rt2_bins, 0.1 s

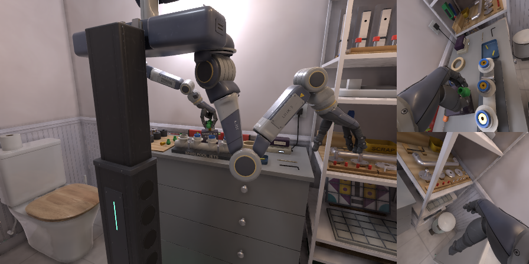R 209 -565 188, 0 1 -100, 50 -87 -1, 96, tips 15 -12 123, 21 106 124, 4 106 125, -13 107 122, -28 104 102. L 465 -3 160, 0 0 -100, -63 78 0, 21, tips 15 -28 124, 24 -64 126, 6 -64 125, -10 -42 56, -22 -42 51. Base. Camera -524 -485 388, 85 47 -24, 48 -88 -1

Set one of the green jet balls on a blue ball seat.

0 128 128 128 128 128 128 0 128 128 128 128 128 128 128 128 128 128 128 128 128 128 128 126 109 127 129 127 121 238 128 128 128 128 128 128 128 128 128 128 128 128 128 128 128 128 128 128
